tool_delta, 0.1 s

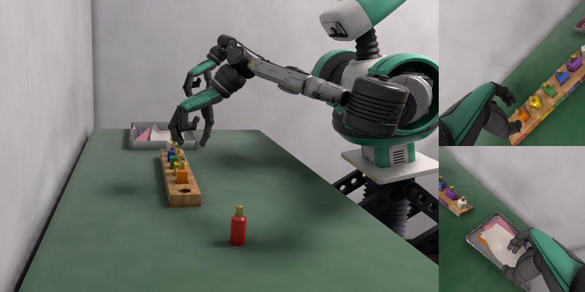R -66 200 1534, 1 100 0, -96 1 -29, 32, tips 15 23 124, 23 70 125, 7 70 125, -10 40 66, -21 39 60. L -56 237 997, -4 100 -3, 100 5 1, 37, tips 15 -21 125, 24 -73 125, 7 -73 125, -10 -41 66, -22 -39 59. Base. Camera 370, 1 24 97, 100 -5 0

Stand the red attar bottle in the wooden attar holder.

R500500500500500500501t500500500i500500500m500500500r500500500l501500499 L465514501499500496499t500500500i500500500m500500500r500500500l500500500 B500500500
